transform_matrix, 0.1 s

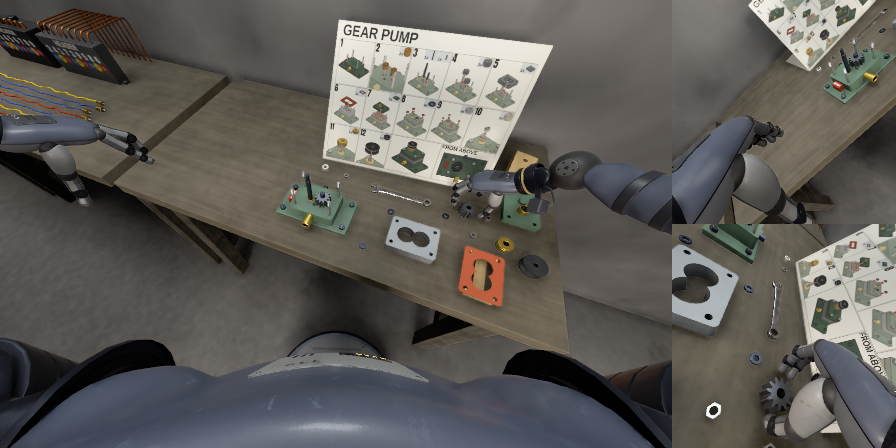R 502 -351 884, 0 0 -100, 62 78 0, 54, tips 15 12 124, 23 82 125, 6 81 126, -9 40 66, -22 39 60. L 400 399 1093, 0 0 -100, -87 50 0, 96, tips 15 12 123, 21 -106 124, 4 -106 125, -13 -107 122, -28 -104 102. Base. Head 1 58. Camera 119 2 1407, 52 1 -85, 2 -100 0
right matrix: -0.781 0.625 0.002 0.502 0.625 0.781 0.004 -0.351 0.001 0.004 -1.000 0.884; gripper: 0.054; thumb: 0.015 0.012 0.124; index: 0.023 0.082 0.125; middle: 0.006 0.081 0.126; ring: -0.009 0.040 0.066; little: -0.022 0.039 0.060
left matrix: -0.497 -0.868 0.002 0.400 -0.868 0.497 -0.003 0.399 0.002 -0.003 -1.000 1.093; gripper: 0.096; thumb: 0.015 0.012 0.123; index: 0.021 -0.106 0.124; middle: 0.004 -0.106 0.125; ring: -0.013 -0.107 0.122; little: -0.028 -0.104 0.102
base: 0.000 0.000 0.000
head: 0.023 1.019

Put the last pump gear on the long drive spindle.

right matrix: -0.781 0.625 0.003 0.502 0.625 0.781 0.003 -0.351 0.000 0.004 -1.000 0.884; gripper: 0.049; thumb: 0.015 0.016 0.124; index: 0.023 0.078 0.125; middle: 0.006 0.077 0.126
